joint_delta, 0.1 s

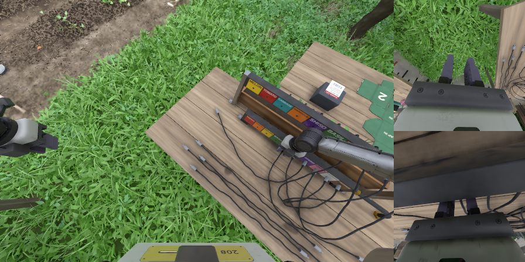R joints 75 73 -116 108 70 -54 85, 379 -429 54, 0 0 -100, -66 -75 0, 25. L joints 106 94 -100 129 93 -96 55, 330 450 333, 0 0 -100, 34 -94 0, 25. Torso joints 418. Base. Head 0 69. Camera 216 0 741, 36 0 -93, 0 -100 0

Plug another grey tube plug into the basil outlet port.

R511517506536493477512500 L500500500501500500500500 B500500500 E500500
